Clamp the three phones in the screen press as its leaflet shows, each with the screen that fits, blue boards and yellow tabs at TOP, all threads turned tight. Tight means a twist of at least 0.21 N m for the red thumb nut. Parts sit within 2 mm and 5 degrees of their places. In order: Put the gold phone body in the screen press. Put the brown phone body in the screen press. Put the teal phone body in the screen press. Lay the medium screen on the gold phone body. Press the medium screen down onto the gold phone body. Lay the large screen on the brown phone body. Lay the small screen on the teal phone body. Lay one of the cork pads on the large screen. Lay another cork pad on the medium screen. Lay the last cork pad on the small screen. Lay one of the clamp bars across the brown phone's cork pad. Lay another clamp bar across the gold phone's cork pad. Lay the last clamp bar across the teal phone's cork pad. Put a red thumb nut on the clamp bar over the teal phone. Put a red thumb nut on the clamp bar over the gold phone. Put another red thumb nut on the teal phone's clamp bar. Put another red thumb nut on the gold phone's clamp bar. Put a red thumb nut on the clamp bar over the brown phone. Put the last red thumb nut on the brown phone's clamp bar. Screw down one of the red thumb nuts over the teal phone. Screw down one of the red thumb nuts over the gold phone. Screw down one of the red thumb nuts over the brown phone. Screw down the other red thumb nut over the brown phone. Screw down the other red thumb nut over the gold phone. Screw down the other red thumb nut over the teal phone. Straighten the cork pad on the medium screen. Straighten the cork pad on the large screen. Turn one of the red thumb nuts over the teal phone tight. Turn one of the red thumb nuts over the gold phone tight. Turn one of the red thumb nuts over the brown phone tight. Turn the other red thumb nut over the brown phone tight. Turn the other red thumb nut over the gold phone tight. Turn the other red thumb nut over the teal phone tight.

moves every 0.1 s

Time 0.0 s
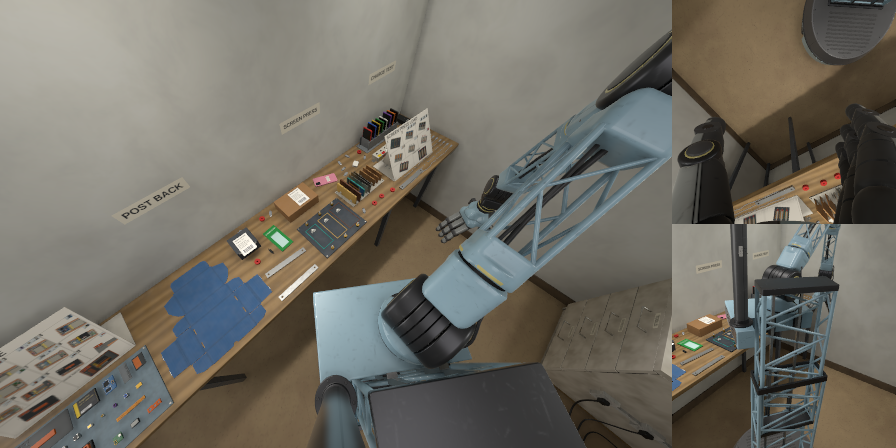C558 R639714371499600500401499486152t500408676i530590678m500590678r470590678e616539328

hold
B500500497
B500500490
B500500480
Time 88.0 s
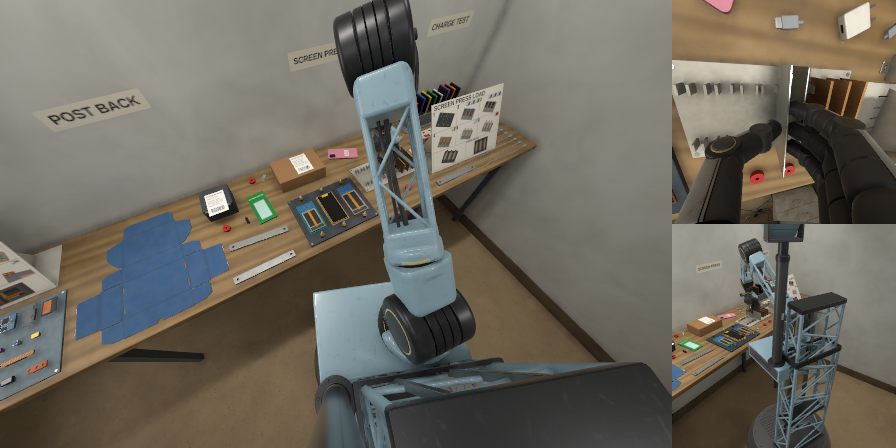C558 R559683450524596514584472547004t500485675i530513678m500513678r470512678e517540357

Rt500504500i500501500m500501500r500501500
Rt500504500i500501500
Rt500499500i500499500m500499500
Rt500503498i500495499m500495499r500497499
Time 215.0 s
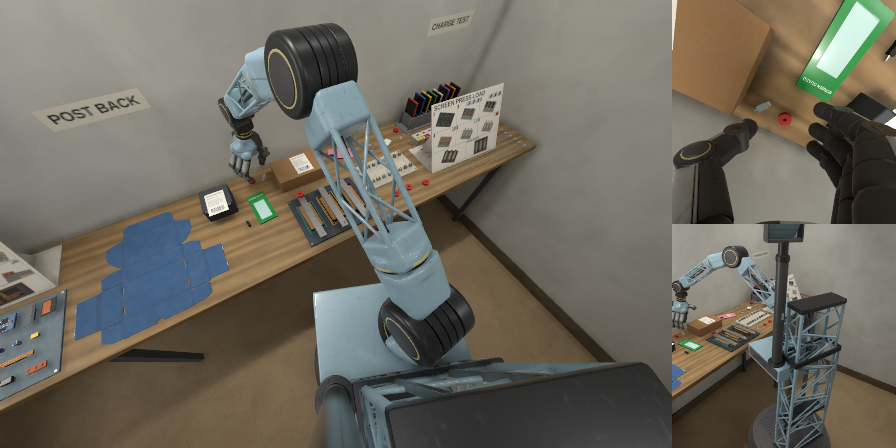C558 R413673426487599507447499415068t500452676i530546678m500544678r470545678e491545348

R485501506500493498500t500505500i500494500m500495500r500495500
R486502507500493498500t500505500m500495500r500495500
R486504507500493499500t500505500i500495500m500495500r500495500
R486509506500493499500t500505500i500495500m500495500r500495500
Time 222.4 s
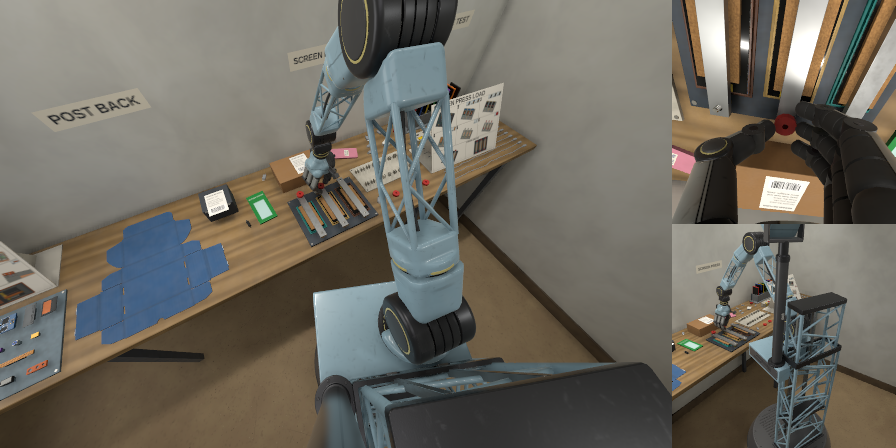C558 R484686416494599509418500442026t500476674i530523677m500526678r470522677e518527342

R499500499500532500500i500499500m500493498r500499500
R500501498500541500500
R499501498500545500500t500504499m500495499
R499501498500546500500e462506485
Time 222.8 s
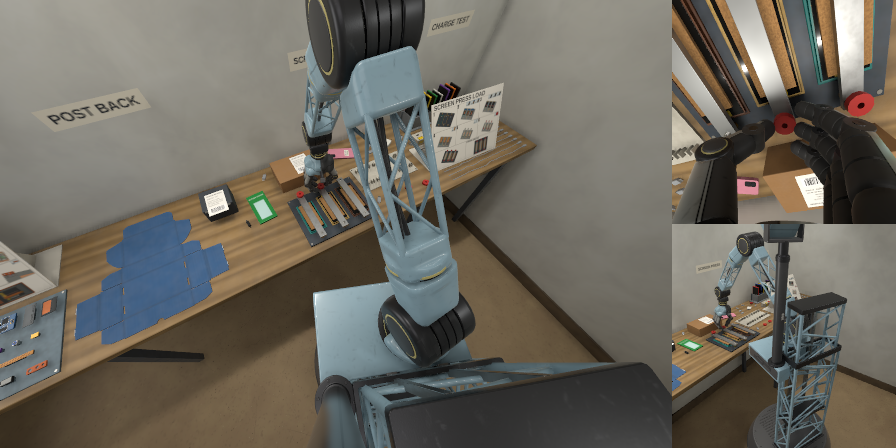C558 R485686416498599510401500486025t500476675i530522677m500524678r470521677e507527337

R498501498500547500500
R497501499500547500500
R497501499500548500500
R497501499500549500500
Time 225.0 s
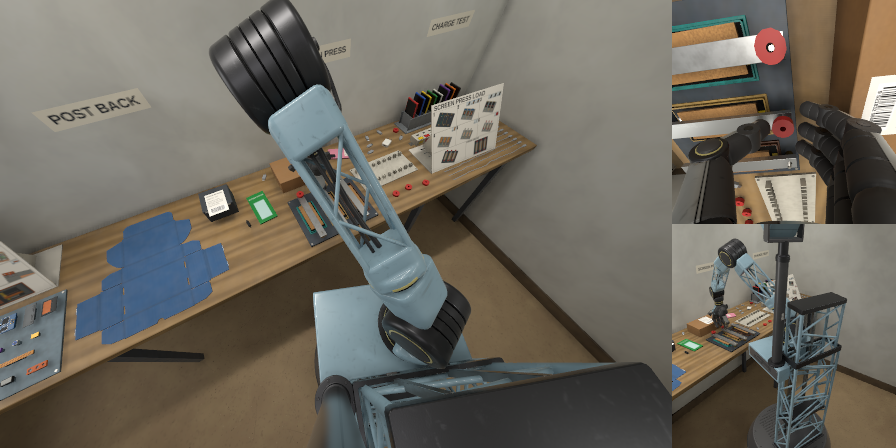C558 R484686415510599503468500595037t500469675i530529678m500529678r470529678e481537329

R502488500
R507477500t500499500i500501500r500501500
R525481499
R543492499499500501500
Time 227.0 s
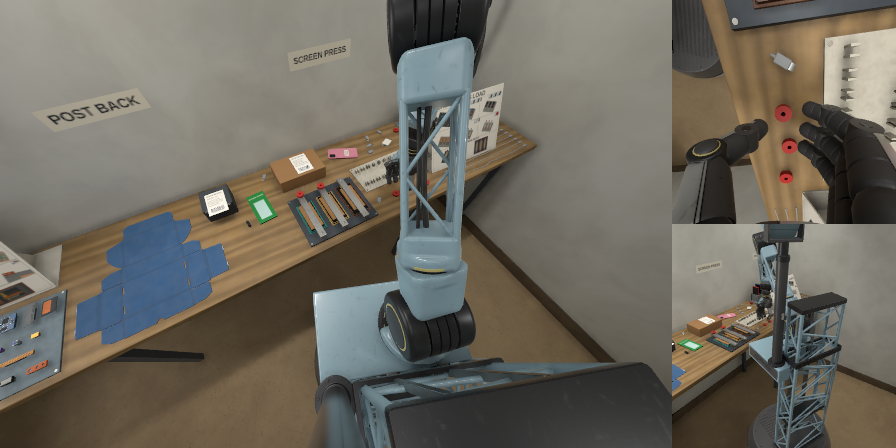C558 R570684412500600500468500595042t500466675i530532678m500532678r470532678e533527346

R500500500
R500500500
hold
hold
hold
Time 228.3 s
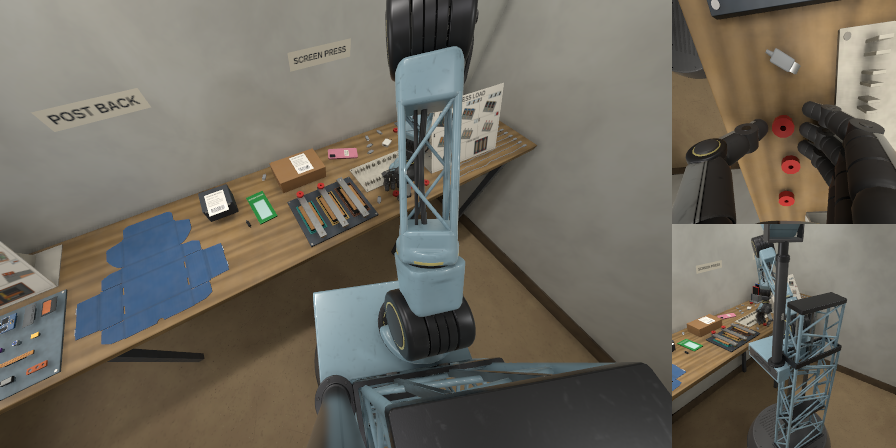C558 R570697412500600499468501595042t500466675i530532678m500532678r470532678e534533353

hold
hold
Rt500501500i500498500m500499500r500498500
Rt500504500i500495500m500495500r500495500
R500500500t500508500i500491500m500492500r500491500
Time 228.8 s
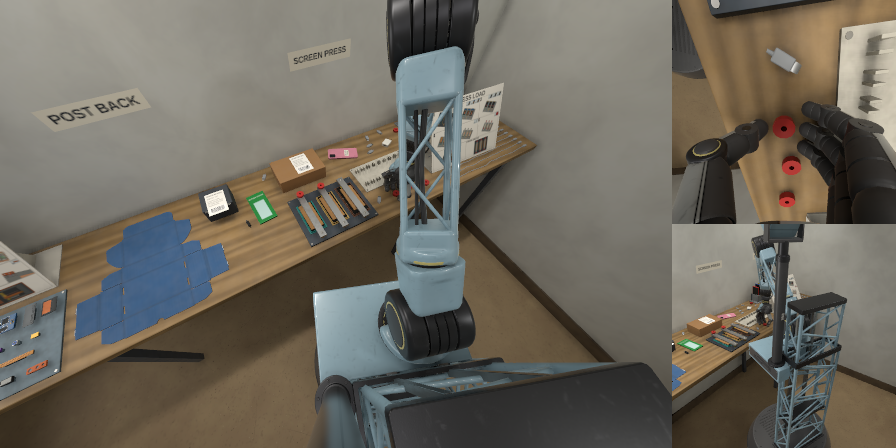C558 R570696412500600500468500595040t500467675i530530678m500530678r470530678e535533353

Rt500510500i500495500m500490500r500494500
Rt500504500i500495500m500495500r500495500
Rt500499500i500499500m500499500r500499500
Rt500502499i500498499m500498499r500499499
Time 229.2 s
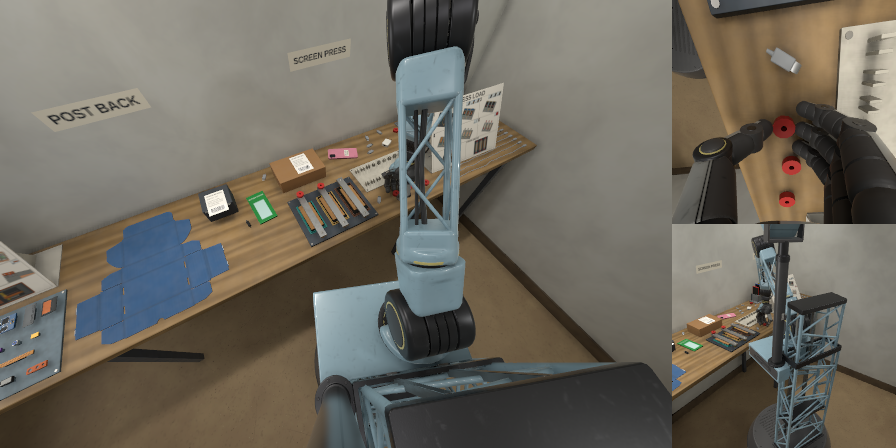C558 R570696412500600500468500595029t500472676i530524678m500525679r470524678e535533353

Rt500505498i500498499m500497499r500498499
Rt500507498i500498499
Ri500498500m500496499r500498500
hold
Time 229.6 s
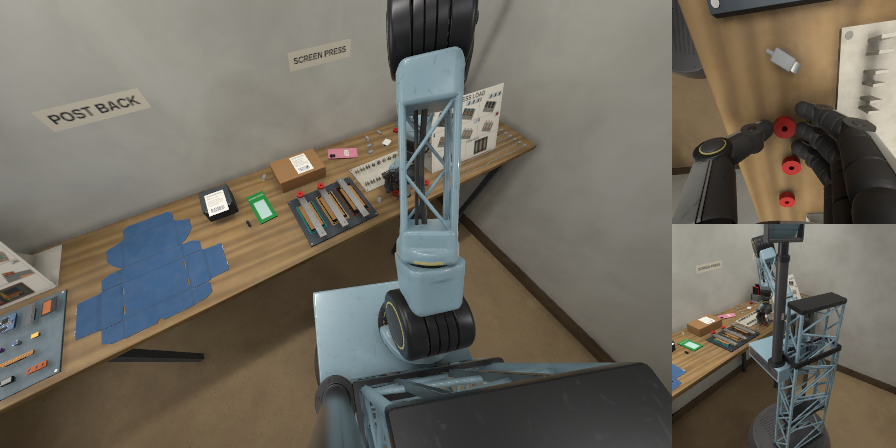C558 R570696412500600500468500595028t500474675i530522677m500526678r470522677e535533353

Ri500498500m500494498
Rr500499500
Rm500493498r500499500
hold
R500498500
R500489500
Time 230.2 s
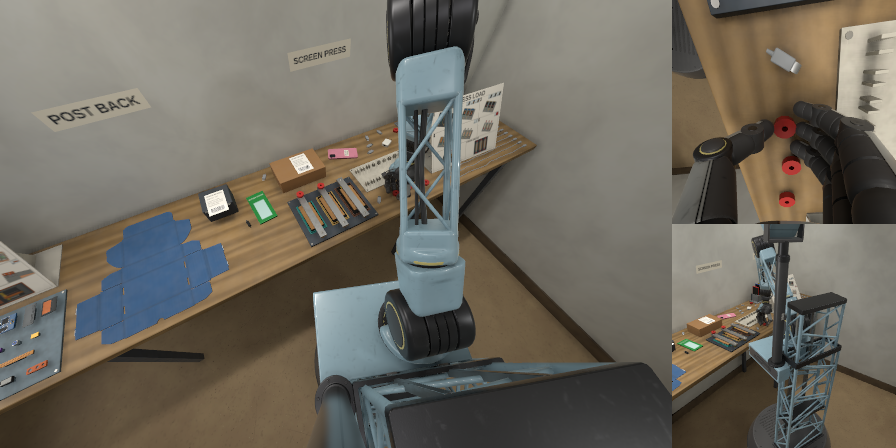C558 R570696412500600500468500595028t500474675i530520677m500525678r470520677e535533353

R498479499
R490471493e488483478
R480469486
R468479478
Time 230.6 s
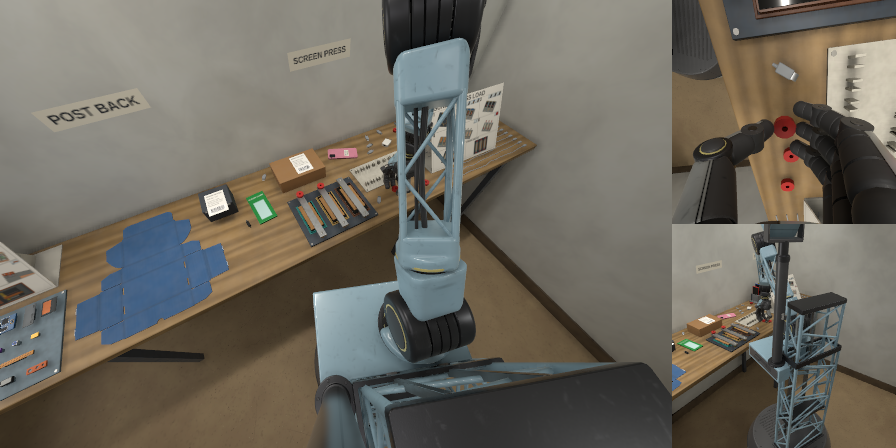C558 R565685409500600500468500595028t500474675i530520677m500525678r470520677e531526344

R460492472
R456500470
R455500470
R455500470e479491477
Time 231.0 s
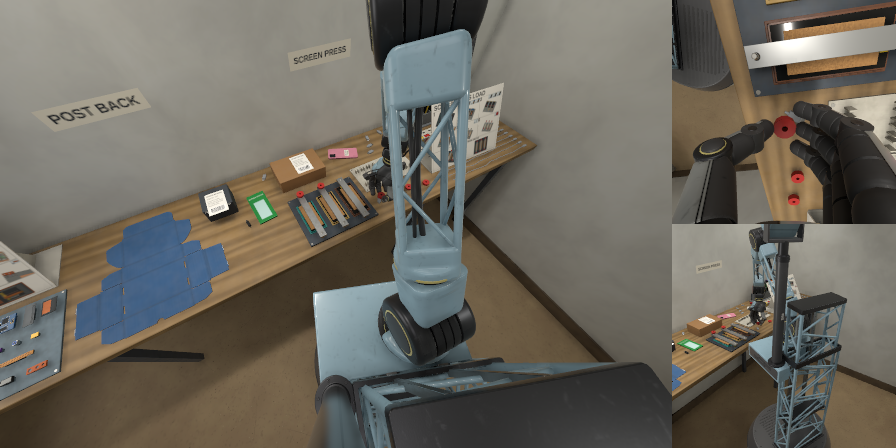C558 R547683397501600500468500595028t500474675i530520677m500525678r470520677e523519333

R455500470e479492477
R454500470e482492477
R455500470e484493477
R455500470e484494476
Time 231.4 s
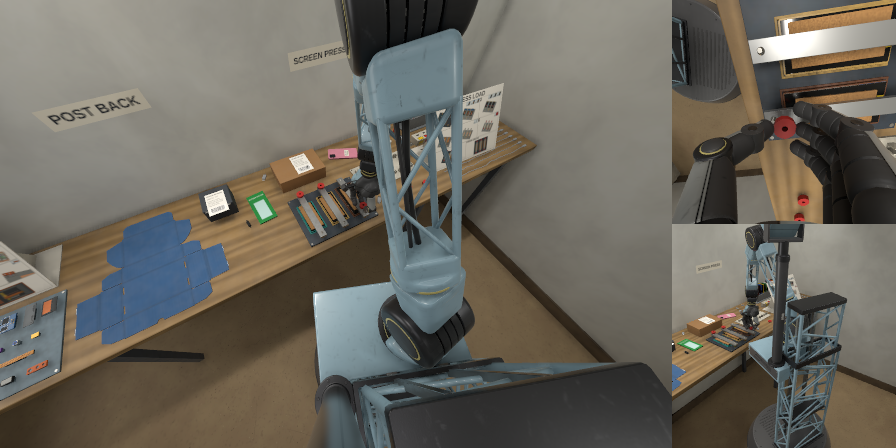C558 R527683384501600500468500595028t500474675i530520677m500525678r470520677e514516322

R455500469e484495476
R455500469e484495477
R456500470e485496478
R456500470e485497477
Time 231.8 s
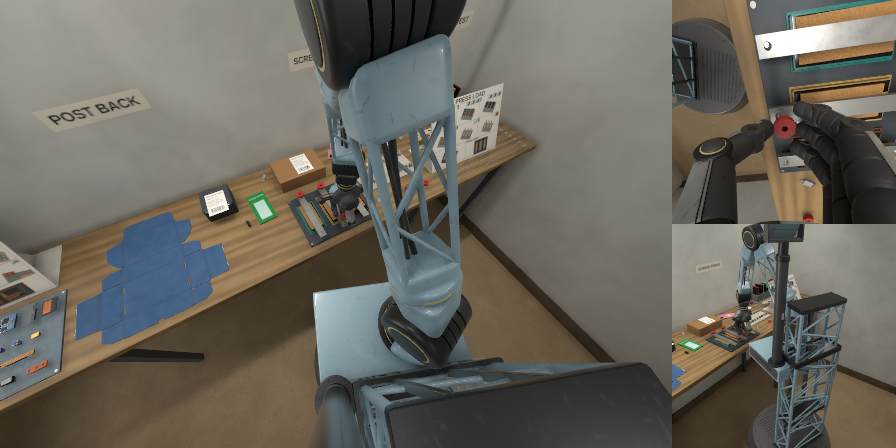C558 R507683370501600500468500595028t500474675i530520677m500525678r470520677e507514311

R456500470e485498477
R459500472e487498479
R465500476e489499482
R479499486e494499490
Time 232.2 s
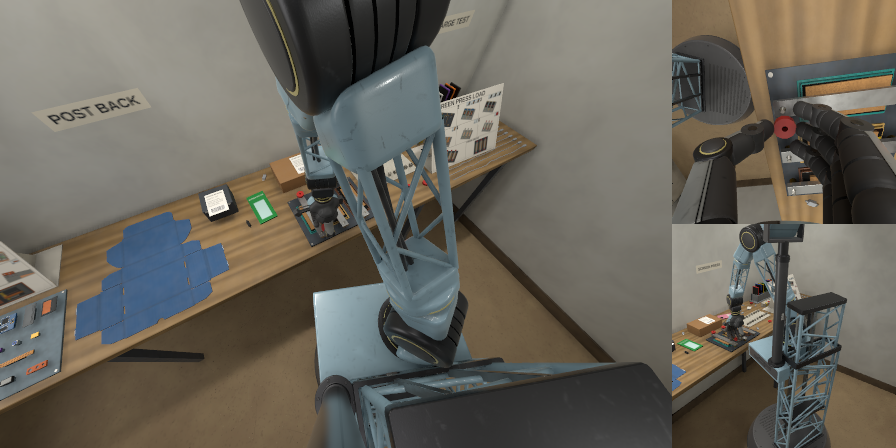C558 R490683358501600500468500595028t500474675i530520677m500525678r470520677e500513302

Re499500498
R500500501
R501500500499500501500
hold
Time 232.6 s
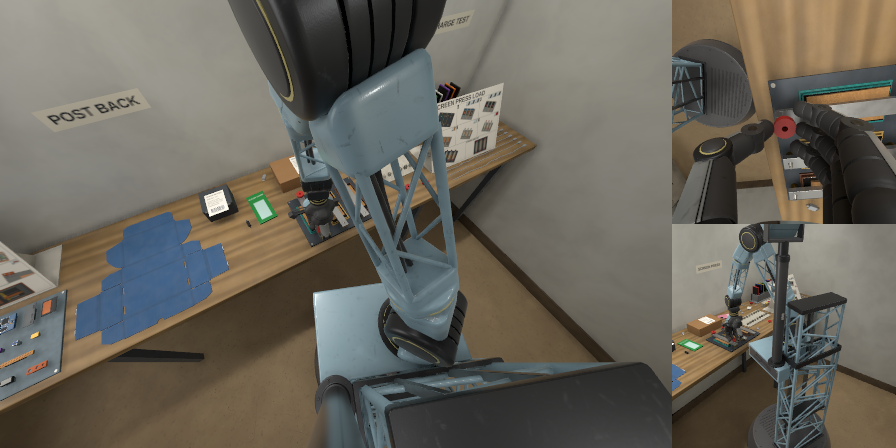C558 R488683357500600500468500595028t500474675i530520677m500525678r470520677e500513301

hold
hold
hold
R501505501
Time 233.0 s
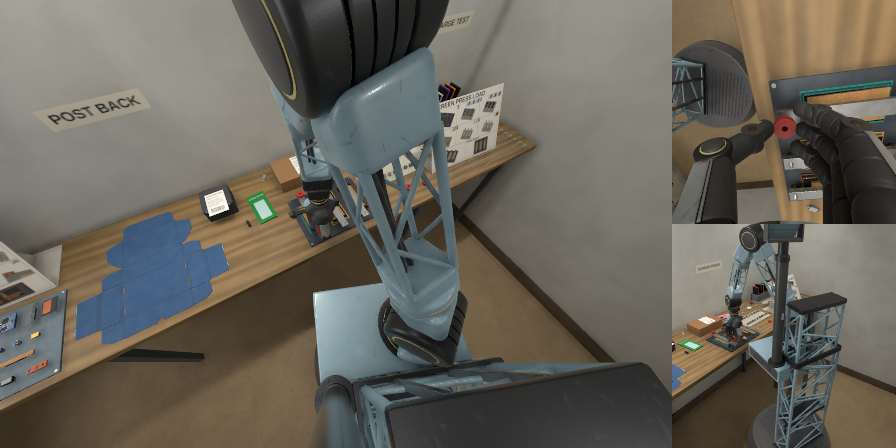C558 R488683357500600499468501595028t500474675i530520677m500525678r470520677e500513301

R501509501
R501509501
R500506501500502500500
R500503500501510500500
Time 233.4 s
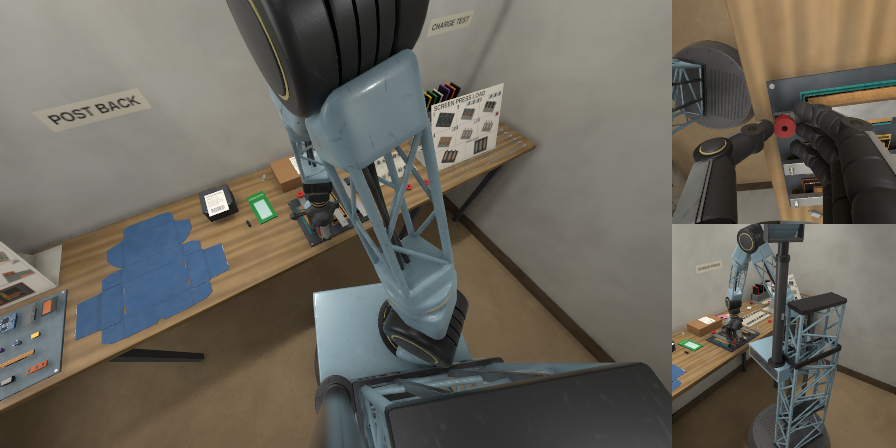C558 R488687357500600499471501596027t500474675i530520677m500525678r470520677e498515304

R500501500501520500500
R500500500500534500500
R500500500499546501500e482506489
R499500500500551501500t500504499
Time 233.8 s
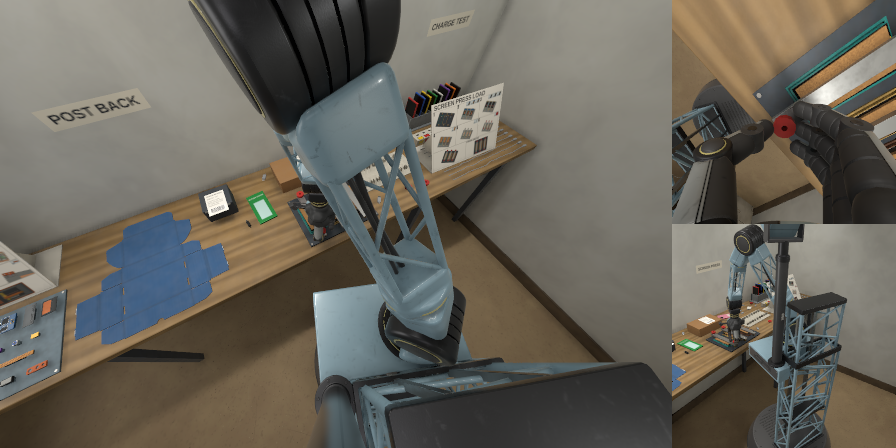C558 R488687357499600499526501596027t500474675i530520677m500524678r470520677e493516301

R499500500500552500500
R499500501500552500500m500494498
R499500501500551500500i500499500r500499500
R500500500500550500500e476511485
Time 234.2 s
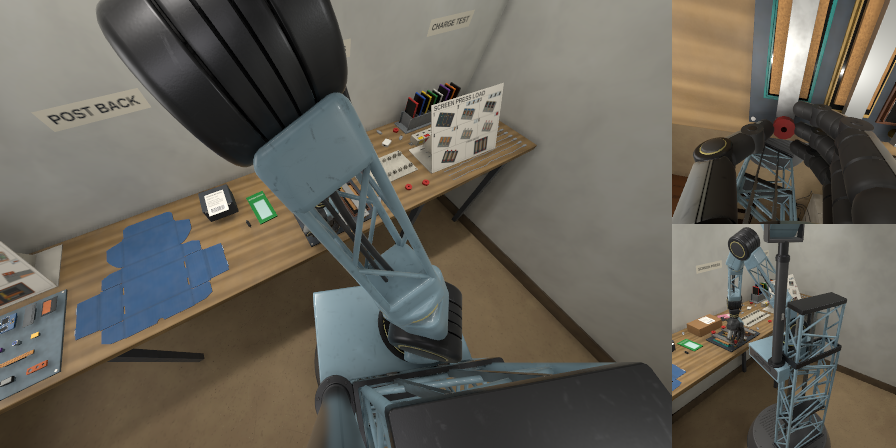C558 R488687357499600500587501550026t500474675i530520677m500524678r470520677e485519296

R500500500500550500500
R500500500500546500500m500496499
R500500500500528500500t500501500m500499500
R500500500500510500500t500499500i500501500m500501500r500501500
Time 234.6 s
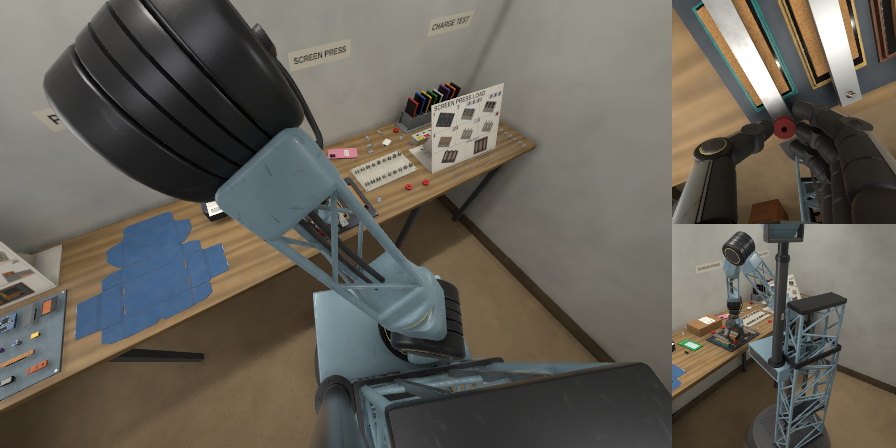C558 R488687357499600500600501498027t500474675i530519677m500524678r470519677e476523290

hold
Rt500499500i500502500m500501500r500502500
Rt500499500i500502500r500502500
Rt500496500i500504500m500503500r500504500
Rt500496500i500504500m500504500r500504500
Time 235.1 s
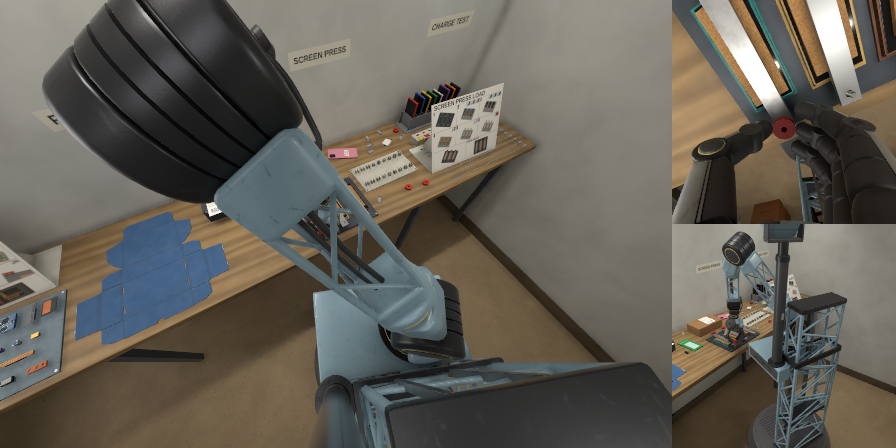C558 R488687357499600501600501498032t500471675i530523677m500527678r470523677e476523290

Ri500506500m500503500r500506500
Ri500505500r500505500
Ri500504501m500501500r500504501
hold
Rt500499501
Ri500501500r500501500
hold
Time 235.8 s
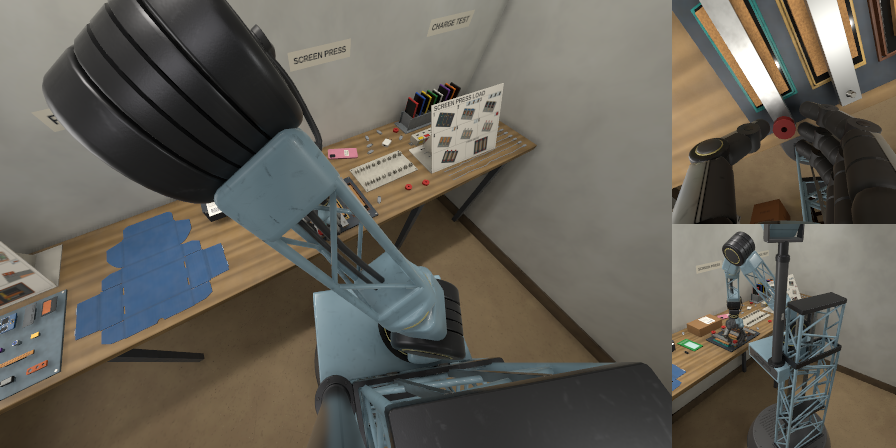C558 R488687357499600500600501498038t500468676i530529678m500529678r470529678e476523290

hold
R502487501
R506476504e511489486
R523479514e512492502
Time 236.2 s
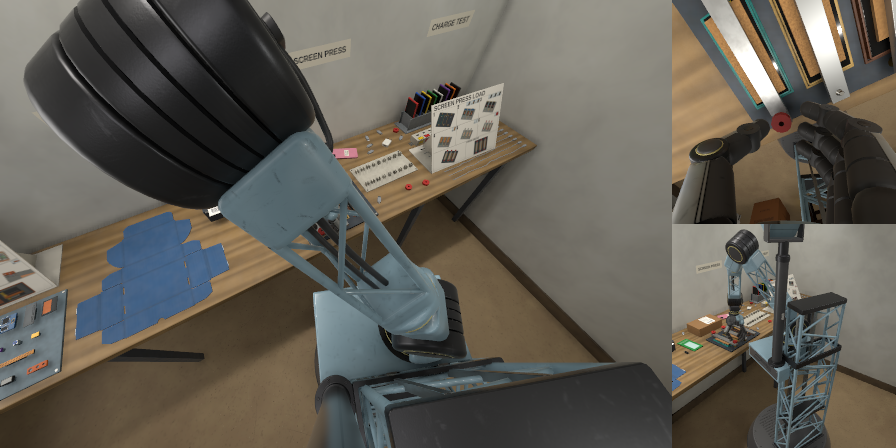C558 R490680359499600501600501498038t500468676i530529678m500529678r470529678e479521287

R539491526m500501500e511498523
R547498533e511502535
R548499532e510504537
R547500531
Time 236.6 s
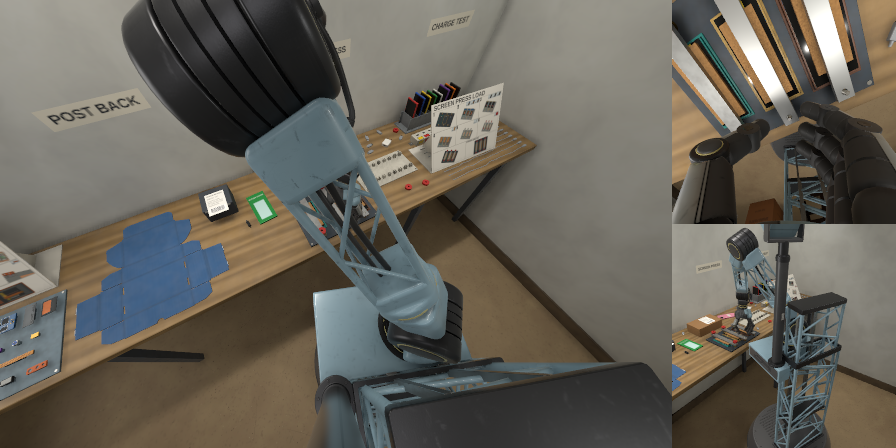C558 R510679372499600500600501498039t500468676i530529678m500530678r470530678e484521300

R547500532t500499500i500501500r500501500
R548500531
R548499531
R547500531e511511536
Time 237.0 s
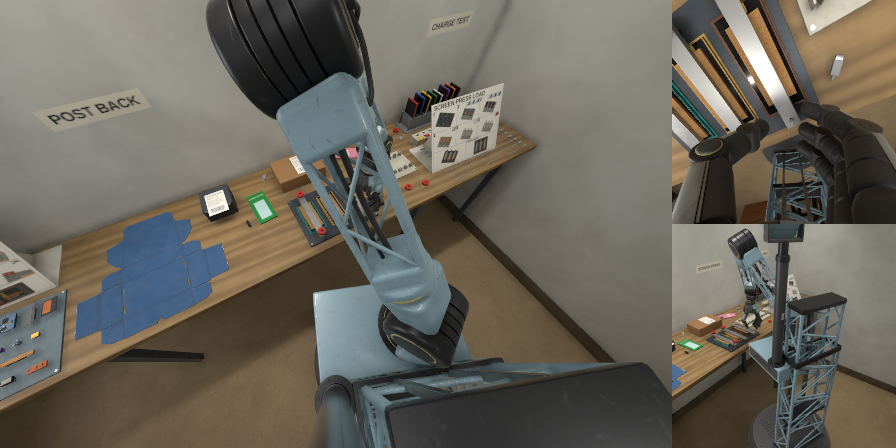C558 R531679386499600500600501498039t500468676i530530678m500530678r470530678e490524317

R547500531t500499500i500501500m500501500r500501500
R547499532
R547499532501500499500
R547500531
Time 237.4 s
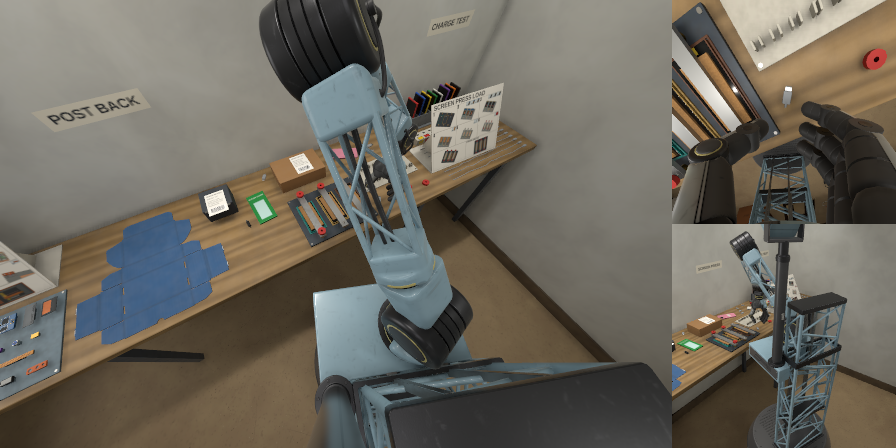C558 R551679400499600500600501498041t500467676i530531678m500531678r470531678e497529333

R547500531m500501500e518516534
R548499532
R547499531
R546501530
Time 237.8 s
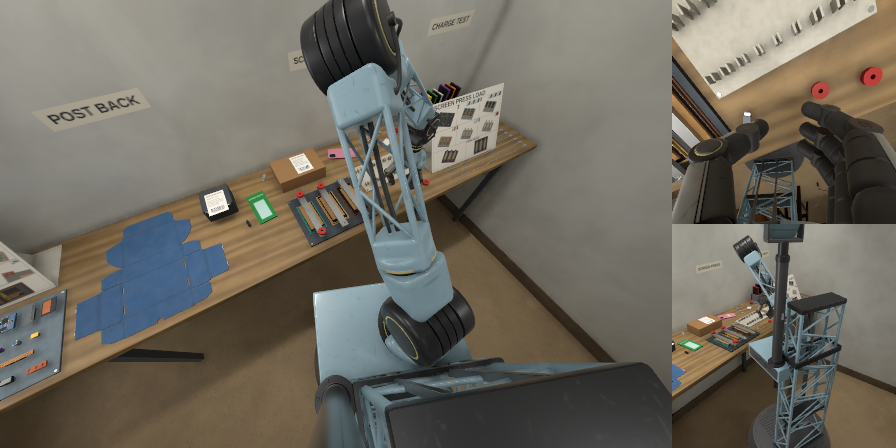C558 R572679413499600500600501498041t500467676i530531678m500532678r470531678e507536348

R544503529t500499500i500501500r500501500
R534511523e517520527
R523516515e511519522
R510512508e506510512
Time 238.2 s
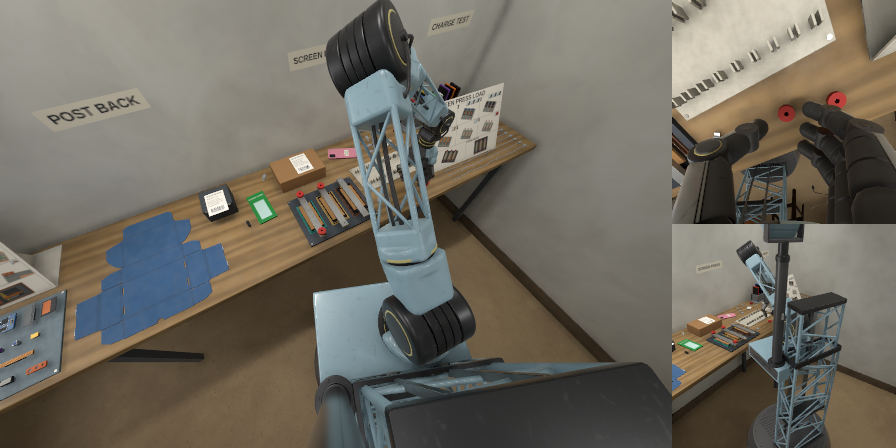C558 R586684422499600500600501498042t500466676i530532678m500532678r470532678e516545360

R504504502e502502503
Re499499499
R499500499500500499500
hold
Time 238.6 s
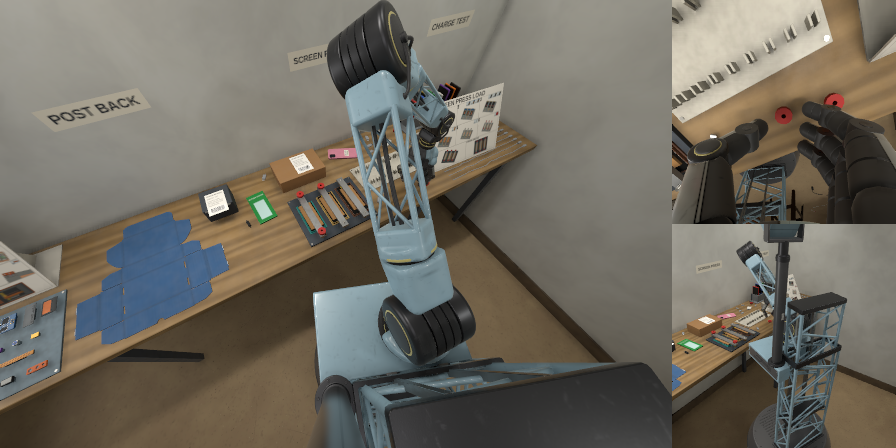C558 R586685422500600500600500498042t500466676i530532678m500532678r470532678e516545361

hold
hold
R500509499
R500518498
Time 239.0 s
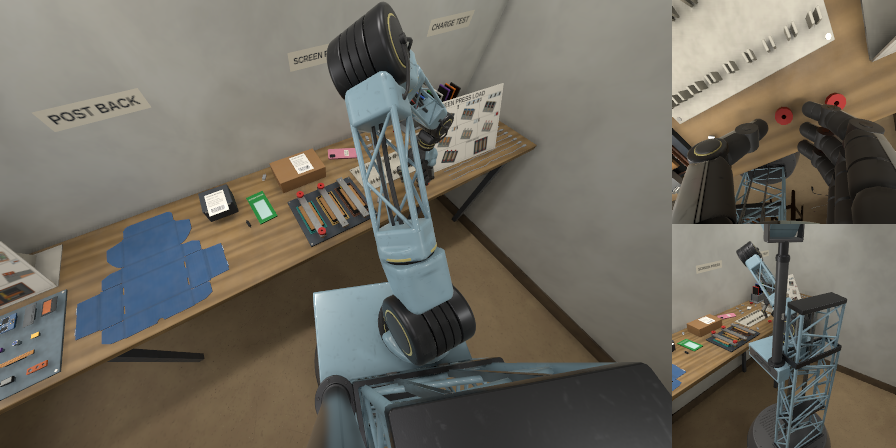C558 R586687422500600500600500498042t500466676i530532678m500532678r470532678e516546361

R500521499
R501518499
R500517499
R500515500
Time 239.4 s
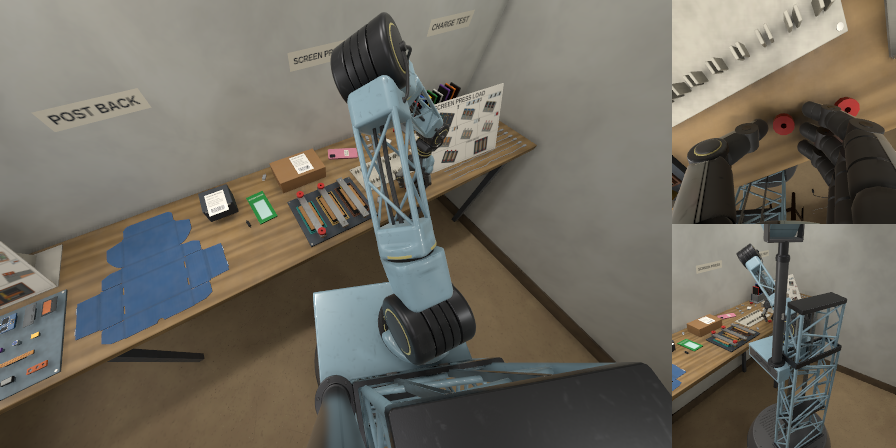C558 R586696421500600500600500498042t500466676i530532678m500532678r470532678e517550365

R500508500
R500502500
hold
Rt500503500i500498500m500498500r500498500
Rt500506500i500495500m500494500r500495500
Ri500491500m500491500r500491500
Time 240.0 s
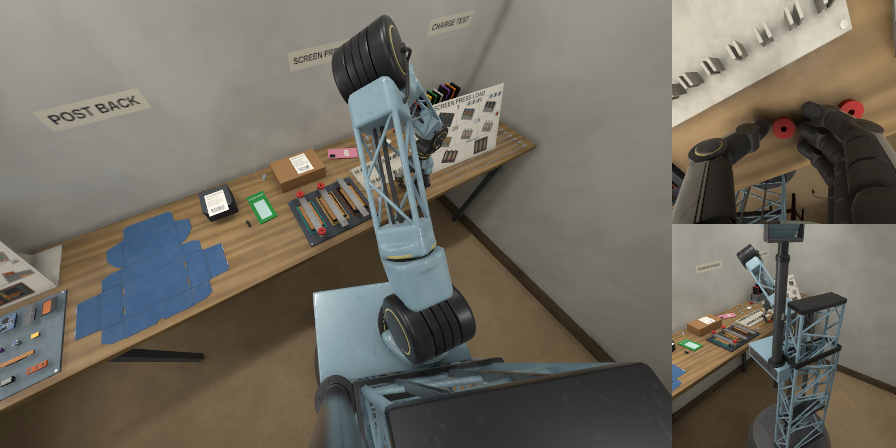C558 R586697421500600500600500498038t500468676i530530678m500530678r470530678e518551366

Rt500506500i500495500m500495500r500495500
Rt500506500i500495500m500495500r500495500
Rt500502500i500499500m500499500r500499500
Rt500503499i500499500m500497499r500499500
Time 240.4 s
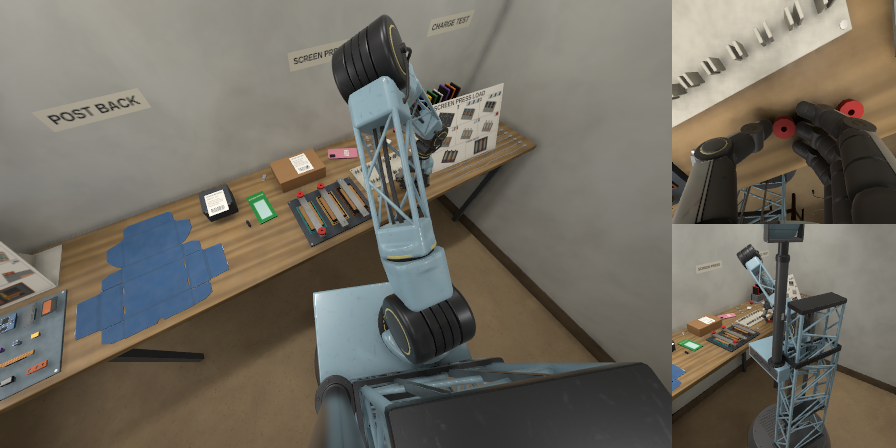C558 R586697421500600500600500498029t500473677i530524678m500525679r470524678e518551366

Rt500506497i500498499m500495498r500498499
hold
Rt500507498i500496499m500493498r500496499
Rt500505499
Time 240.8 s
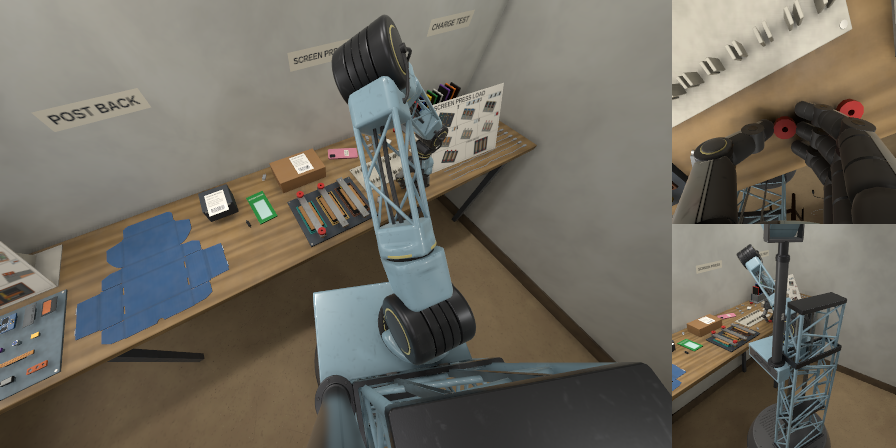C558 R586697421500600500600500498028t500475675i530522677m500526678r470522677e518551366

hold
hold
R500488500500499500500m500492498
R498476498500497500500
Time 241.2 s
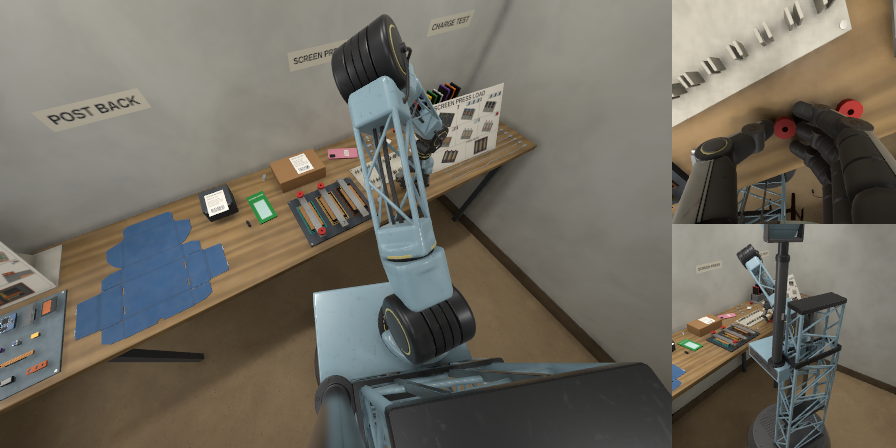C558 R586695421500600500600500499028t500475676i530520677m500526678r470520677e517550365

R489469491500491500500
R477470484500483500500e489471471
R465480476500478500500e487470467
R456493470499474500500e488472466
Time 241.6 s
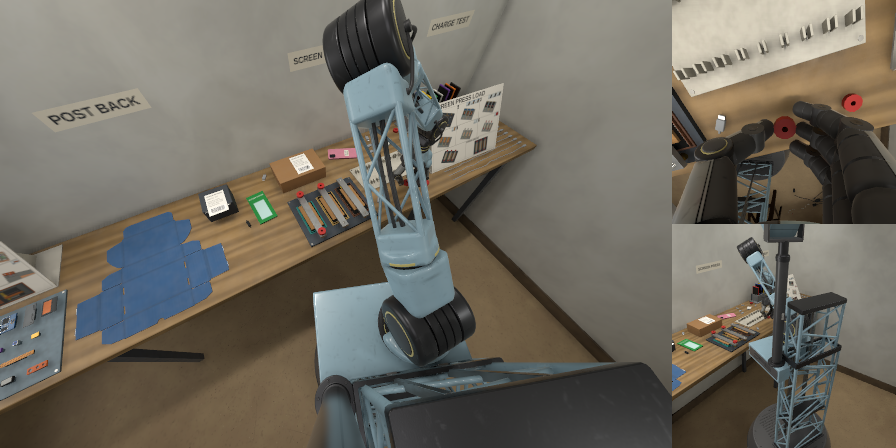C558 R577683415500600501598500521028t500475676i530520677m500526678r470520677e514538353

R453500468499473500500e490475467
R453500468500473500500e491477467
R452500468500473500500
R453500467499473500500
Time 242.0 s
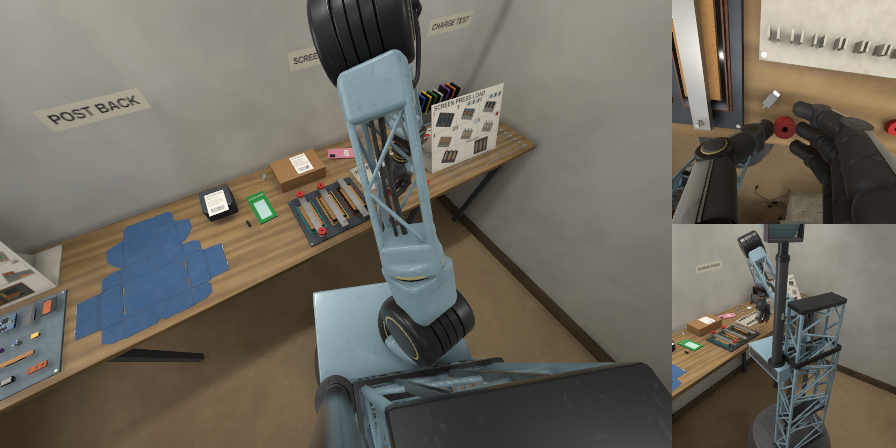C558 R556683401500600501581499559028t500475676i530520677m500526678r470520677e510527338

R453500468499474500500
R453500468499474501500
R453500468499473501500
R453500468499473500500
